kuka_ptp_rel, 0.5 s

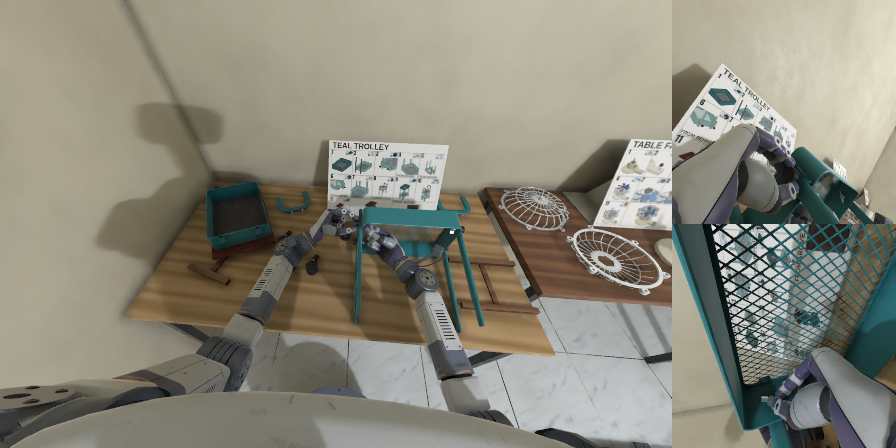R joints 3 6 -10 85 108 -31 30, 578 -55 146, 29 84 45, 87 -5 -48, 0, tips 16 39 124, 16 53 126, 7 45 64, -10 42 57, -22 41 52. L joints 16 4 -13 70 123 -49 -42, 583 -11 160, 0 -100 1, -90 0 -43, 15, tips 15 -30 124, 24 -61 126, 6 -59 125, -10 -43 56, -22 -42 51. Torso joints 690. Base. Head 5 49. Camera 128 6 678, 65 5 -76, 8 -100 0

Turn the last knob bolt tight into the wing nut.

R: SET_middle({middle_x 0.0, middle_y 0.0, middle_z 1.1})
L: PTP_REL {A1 0.30, A2 0.07, A3 -0.11, A4 -0.33, A5 0.13, A6 -0.34, A7 -0.36}
L: GRIP(12.3)
L: SET_thumb({thumb_x 0.2, thumb_y 7.8, thumb_z 2.1})
L: SET_index({index_x 1.7, index_y -5.8, index_z 2.2})
L: SET_middle({middle_x 0.0, middle_y -3.7, middle_z 1.5})
